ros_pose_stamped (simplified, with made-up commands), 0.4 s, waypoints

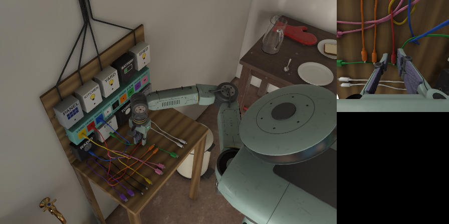R 695 -31 38, 1 6 -100, 99 10 1, 22. Base. Camera 81 568 1250, 39 -51 -77, -80 -60 0
pose: {position: {x: 0.6952, y: -0.0315, z: 0.0380}, orientation: {x: -0.669, y: -0.743, z: -0.023, w: 0.018}}
gripper: {position: 0.0224}
base: {forward: 0.0000, left: 0.0000, turn_left: 0.000}

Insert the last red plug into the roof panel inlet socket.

pose: {position: {x: 0.6946, y: -0.0321, z: 0.0244}, orientation: {x: -0.666, y: -0.745, z: -0.033, w: 0.023}}
